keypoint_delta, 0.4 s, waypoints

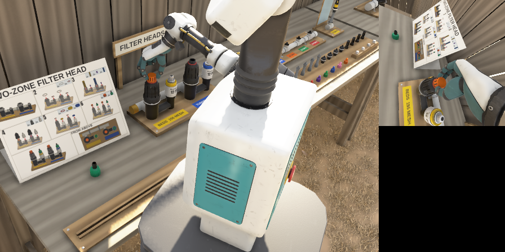R -85 773 1188, 0 100 1, -100 0 -8, 27, tips 15 29 124, 24 69 125, 6 72 125, -10 40 64, -21 39 58. Base. Camera 987, 4 65 76, 100 -6 0

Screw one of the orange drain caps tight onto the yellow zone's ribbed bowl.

R499500500480500480521500521t503523491i498486496m500485495r500500496l501500496 B500500500
